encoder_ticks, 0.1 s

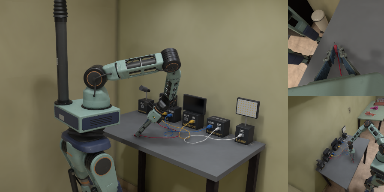R joints 41 72 45 105 -28 49 -118, 370 83 23, -41 45 -80, 74 67 0, 12. Torso joints 436. Base. Camera -739 -1266 687, 63 74 -24, 77 -64 3
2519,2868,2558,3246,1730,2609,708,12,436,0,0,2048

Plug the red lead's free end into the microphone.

2520,2853,2568,3252,1738,2617,713,0,436,0,0,2048
